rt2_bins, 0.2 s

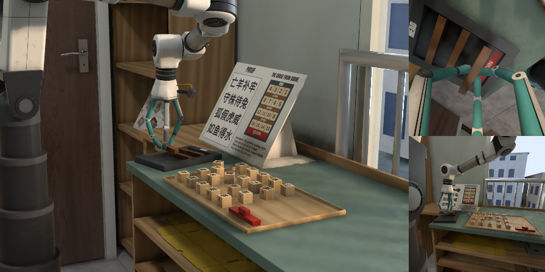R 456 105 837, 1 10 -100, -99 -14 -2, 13, tips 0 -19 200, 6 6 199, -9 7 198. Base. Camera -399 -1488 1267, 52 83 -22, 85 -53 0

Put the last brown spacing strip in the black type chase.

0 128 128 127 128 128 128 255 128 128 128 128 128 128 128 128 128 128 128 128
